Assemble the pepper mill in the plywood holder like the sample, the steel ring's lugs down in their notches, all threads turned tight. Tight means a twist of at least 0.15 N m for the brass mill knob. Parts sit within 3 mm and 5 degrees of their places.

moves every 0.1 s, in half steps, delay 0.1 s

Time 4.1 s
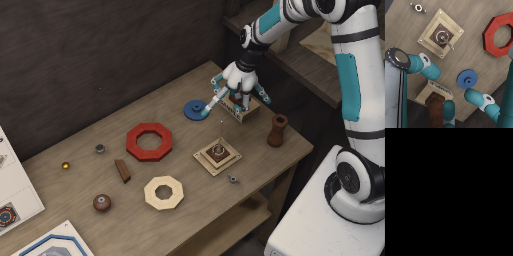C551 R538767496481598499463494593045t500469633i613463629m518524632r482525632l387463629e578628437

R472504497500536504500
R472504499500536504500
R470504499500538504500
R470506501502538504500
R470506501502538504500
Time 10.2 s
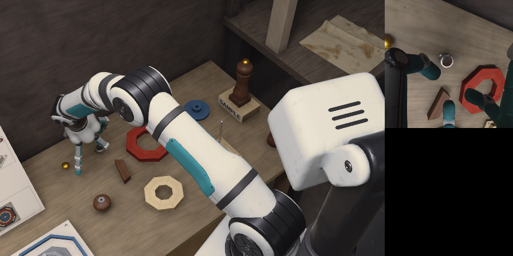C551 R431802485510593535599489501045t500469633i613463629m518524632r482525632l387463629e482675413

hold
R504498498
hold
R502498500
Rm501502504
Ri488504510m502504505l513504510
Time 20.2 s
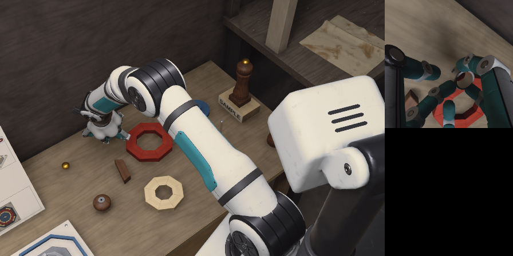C551 R444806496501593537596489525047t500469633i531488648m519528648r482525632l502501638e489676420

R526442499500464500500
R524442500500462500500
R526444499498462500500
R526446497500464500500
R528450499500464500500
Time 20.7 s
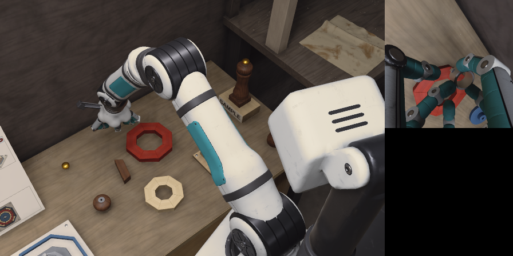C551 R449793495490593535583489554047t500469633i531488648m519528648r482525632l502501638e499660418

R528456499500462500500
R530460499500462500500
R530462497498462500500
R530466497498462498500
R532470499500462500500
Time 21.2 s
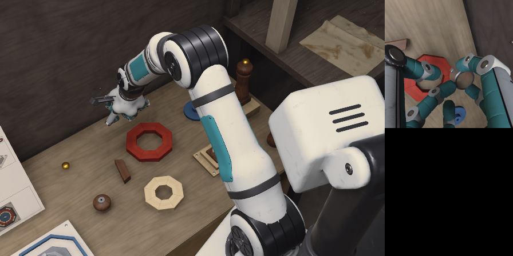C551 R457780495478593529558489581047t500469633i531488648m519528648r482525632l502501638e508650416

R532472499500462500500
R534476499500462500500
R534478499500462500500
R534480497500462500500
R536482499500462500500
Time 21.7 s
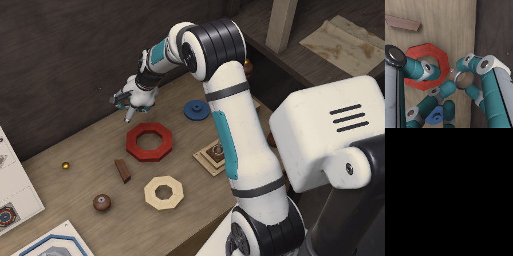C551 R465775495470593521530489595047t500469633i531488648m519528648r482525632l502501638e516646416

R536486499500462500500
R536488499500464500500
R538488497500464500500
R538490497500462500500
R538492499500462500500
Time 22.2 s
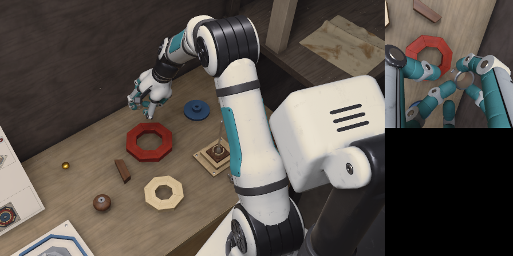C551 R475771495464593508492489599047t500469633i531488648m519528648r482525632l502501638e523645418

R538494499500464500500
R538496499500464500500
R538496497500464500500
R540498497500462500500
R538498497500462500500
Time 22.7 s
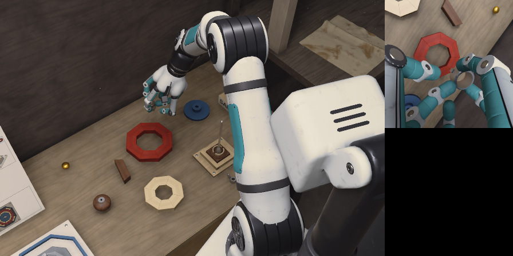C551 R485770494464593495459488590047t500469633i531488648m519528648r482525632l502501638e528647421

R538500499500464500500
R538498499500464500500
R538498497500464500500
R538498497500464500500
R538498497500462498500
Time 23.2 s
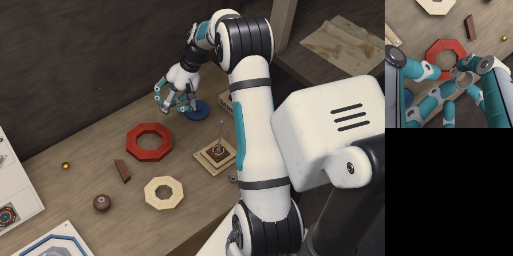C551 R495770494467593483430488571047t500469633i531488648m519528648r482525632l502501638e531650425

R538498497500462498500
R536498497500464500500
R536496497500464500500
R538496497500464500500
R538498497500464500500
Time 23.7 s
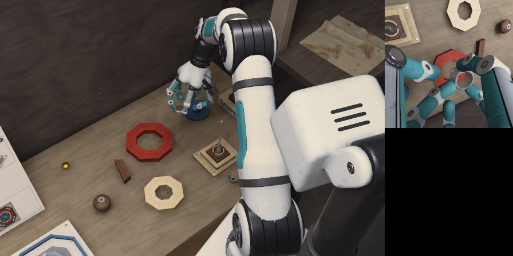C551 R506770494475593473410489542047t500469633i531488648m519528648r482525632l502501638e534653428

R536498497500464500500
R536498495500462500500
R536498495500462500500
R538498497500464498500
R538498497500464498500
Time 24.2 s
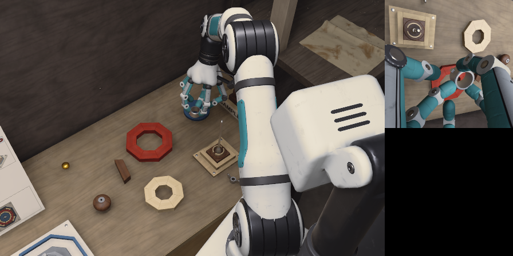C551 R516770494486593466401488509048t500469633i531488648m519528648r482525632l502501638e535656430

R536498497500464500500
R536498495500462500500
R536498495500462500500
R536496495500464500500
R536496495502466500500
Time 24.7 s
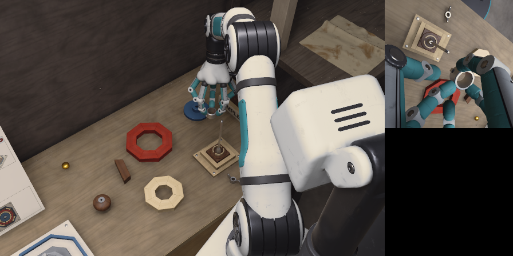C551 R525770493497593463403488478048t500469633i531488648m519528648r482525632l502501638e537657431

R530498495502470500500
R522498496500476498500
R512498498500488498500
hold
R500496498500500500500
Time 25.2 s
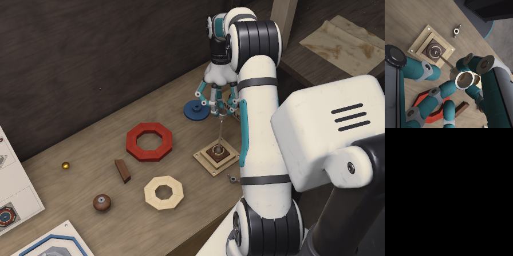C551 R532770493506593464411489456048t500469633i531488648m519528648r482525632l502501638e537656431

R500496496
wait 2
R500498496
R498498496
hold
R500496496
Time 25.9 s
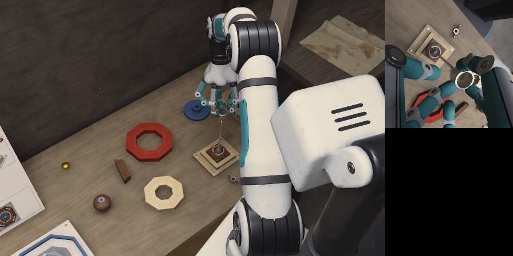C551 R532770493506593464411489456048t500469633i531488648m519528648r482525632l502501638e537656431

hold
hold
R502522496500504500500
R504550496500508500500
R504574496
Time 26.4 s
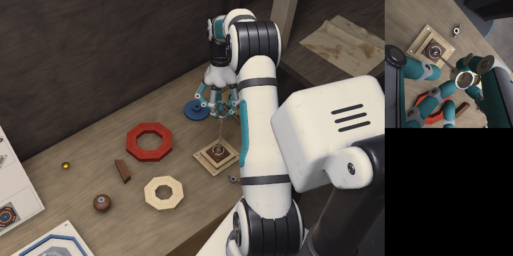C551 R532774492506593464410489457048t500469633i531488648m519528648r482525632l502501638e537657431

R502586496
R502594496
R502594496
R500586498
R500576498
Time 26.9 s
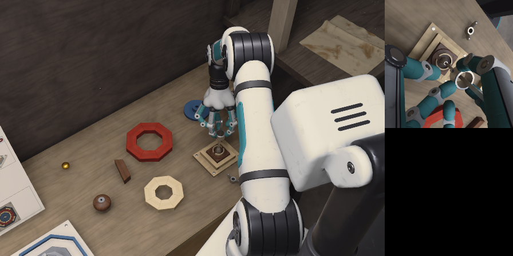C551 R532796492505593463410488459048t500469633i531488648m519528648r482525632l502501638e537671439

R500560496
R500544496
R500522498
hold
hold
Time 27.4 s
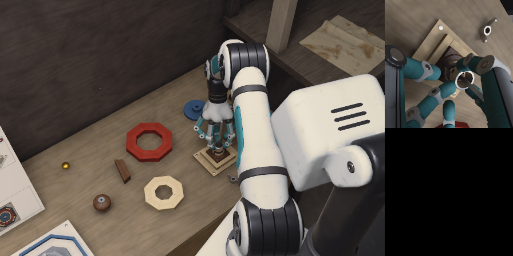C551 R532811492505593463410489459048t500469633i531488648m519528648r482525632l502501638e536681443

hold
hold
R502504498
R502510500
R502512500
R502510498
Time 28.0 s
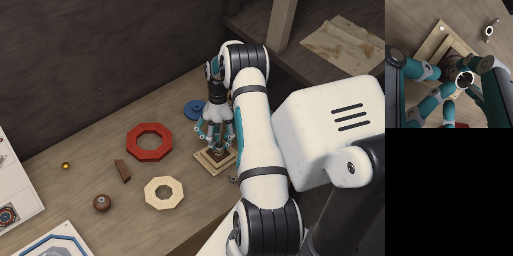C551 R533812492505593463410489459048t500469633i531488648m519528648r482525632l502501638e537682443

R502510496
R500510496
hold
R500500498
hold
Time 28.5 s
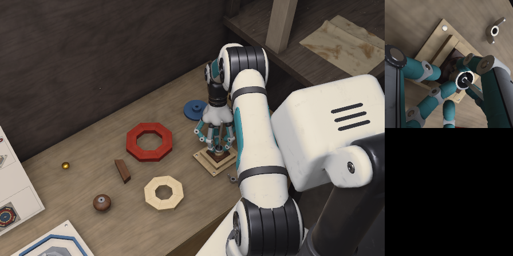C551 R533815493505593463410489459048t500469633i531488648m519528648r482525632l502502638e537684444

hold
Ri510497500m506509500l502499498
Ri509497500m506508500l503499497
Ri508497499m506508500l504499497
Ri510496500m506508500
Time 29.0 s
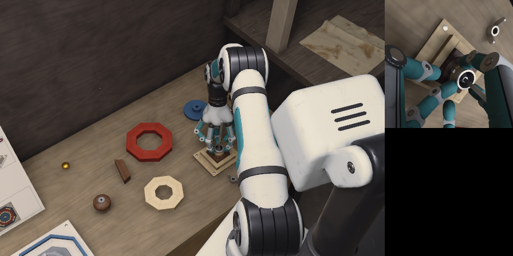C551 R533815493505593463410489459053t500469633i537486648m524534648r482525632l504501636e536685444

Ri506498500m502503500l503500499
Ri503499501m500500501l502500500
Rm498498500l501501501
Ri499501500l500501501
Rm499499500l499502500
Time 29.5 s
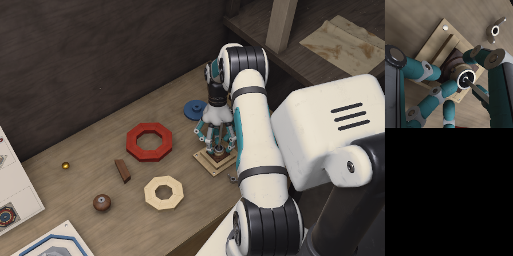C551 R533815493505593464410489459055t500469633i543484648m526537648r482525632l504501637e536684444

Rl499502499
Rl500502498
Rl500501497
Rl501500497
Rl502499497
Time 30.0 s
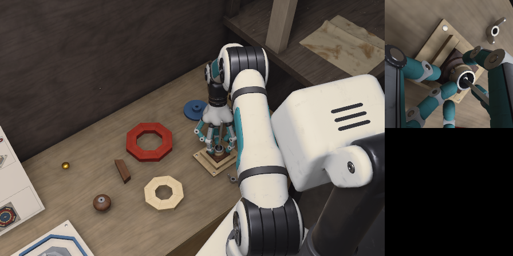C551 R533815493505593463410489459055t500469633i543485648m525537649r482525632l503502636e537684444

Rl502498499
Rl503498502
R500494498l504499500
R500476504l505500500
R500454508l503501500
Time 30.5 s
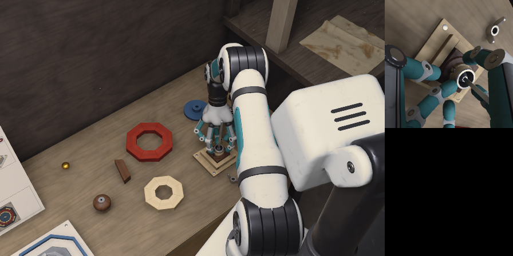C551 R533814493505593463410489459055t500469633i543485648m525537649r482525632l505500636e536684444

R500428508l500501501
R500412500502500500500i501500500m501501499l497501501
R500408498510500502500i501501499m502501499
R500412496516500502500i502501499m502501498l497500500
R500418494524500504500
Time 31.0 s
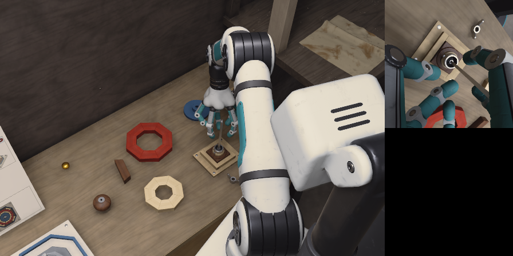C551 R532794494504595468410490458055t500469633i543485647m526537648r482525632l505501637e537670439

R500424494530500503500
R502424494534500503500
R506426496532498505500
R524438504524488506500
R542454511514480502500
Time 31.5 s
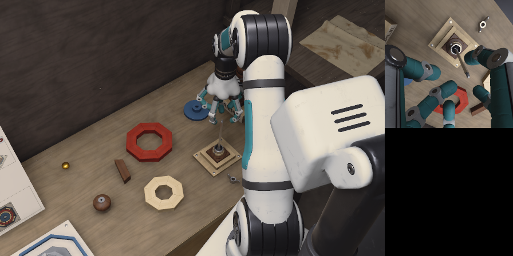C551 R533774495500600496411498455056t500469633i545486647m527538646r482525632l504501637e539646422

R544472515506478500500
R536484511502482500500
R520492506500488500500
hold
R500498498500500500500
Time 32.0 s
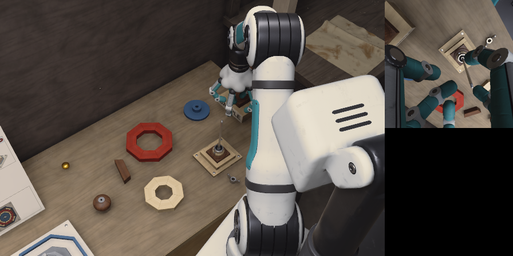C551 R542769498500600500419500442056t500469633i545486647m527538646r482525632l504501637e543642419

hold
Rm501501500
Rt500493506i506498501m504505502r496506506l488496507
Rt500474515i519494503m512516504r485520515l460487517
Rt500454515i532490502m519526502r476532516l431478515
Rt500453507i534489498m521529498r473537508l431478505
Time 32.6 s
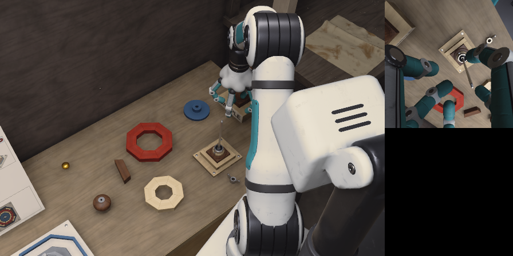C551 R542769498500600500419500442073t500460640i551484649m532544649r477532639l491497644e544642419

Rt500467499r481526501l445482494
Rr488517497
Rt500493498
hold
Rt500499500
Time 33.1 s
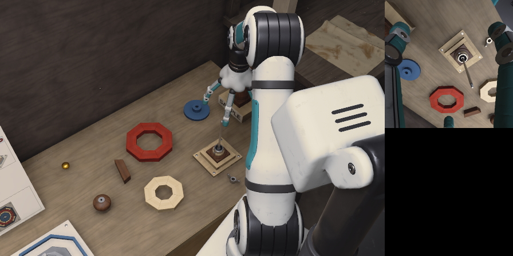C551 R542769498500600500419500442158t500411647i585473647m552572647r449571647l416473648e543642419

R504500498t500506500i498500500m500499499r501498500l501500499
R528510501500496500500t500511500i495501500m498496500r503495500l505501500
R556520507500494500500t500512500i492502500m496494500r505493500l508502500
R580532510500492500500t500510500i491503500m494492500r506492500l509503500
R594538512500490500500t500507500i490503500m494492500r506492500l509503500
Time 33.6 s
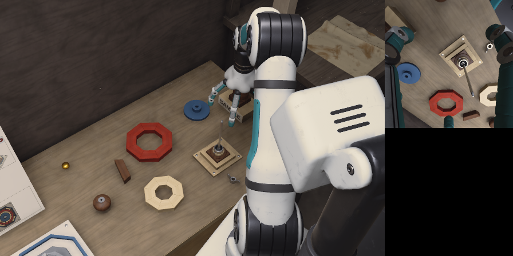C551 R548772499500600500420500440149t500420647i580474647m550568647r451567647l420474647e546644420

R600540512500488500500t500505500i490503500m494492500r506492500l510504500
R600538514502488500500t500504500i490504500m494492500r507491500l510504500
R598538514502488500500t500504500i490504500m493491500r507491500l510504500
R592540512500490500500t500505500i490504500m493491500r507491500l510503500
R568544507500492498500t500507500i489503500m494491500r507491500l510503500
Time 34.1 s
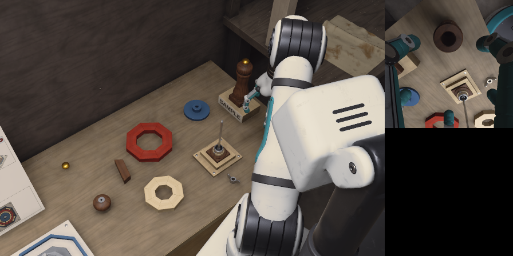C551 R574783504499600500427499432121t500429647i564479647m540555647r461554647l435479647e559654428

R538544503502494498500t500508500i489503500m494491500r507491500l510503500
R514528500t500508500i489503500m493491500r506491500l511503500
Rt500508500i496502500m494492500r503496500l510503500
Rt500508500i495502500m497496500r502496500l505501500
Rt500509500m498497500l503501500
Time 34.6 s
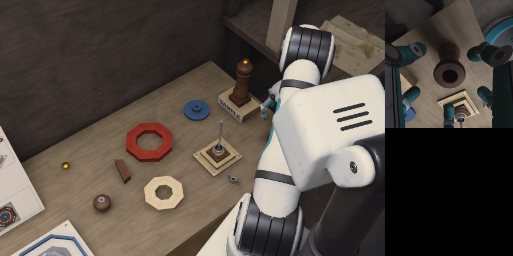C551 R584791505500600500430500429093t500441647i550484647m531542647r470542647l450484647e564661431

Rt500505500r501498500
Rt500505500
Rt500504499i494502499m496495499r504495499l506502499
R498498500t500502500i499500500m500500499r501500500l501501500
Rr500501500
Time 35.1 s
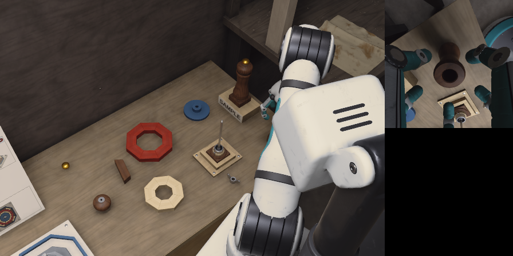C551 R584791505500600500430500429081t500450647i546485647m528539647r471539647l454485647e564661431

hold
Rr499501500
hold
R500506496t500504500i496501500m498498501r502497500l504501500
R500518496t500508500i493502500m496495501r504494500l508502500
R500528496t500510499i490503499m494492500r506492500l510503499
